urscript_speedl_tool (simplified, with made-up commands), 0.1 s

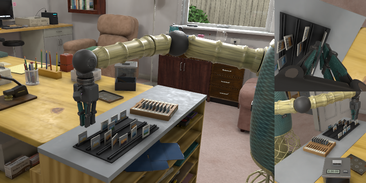R -177 456 973, 1 100 1, -84 1 54, 10. Camera 550, 1 32 95, 100 -3 0

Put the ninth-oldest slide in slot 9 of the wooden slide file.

speedl(in_tool([0.039, 0.008, 0.027, 0.00, 0.00, 0.00]), a=5)
rq_move(232)
